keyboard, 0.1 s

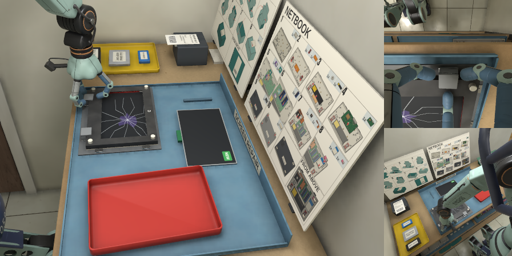R -269 638 880, 0 100 1, 35 0 94, 43, tips 0 -30 133, 26 15 133, -25 14 132. Base. Camera 662, 4 64 77, 100 -6 0

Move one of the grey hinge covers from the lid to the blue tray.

> w1 l1 z5
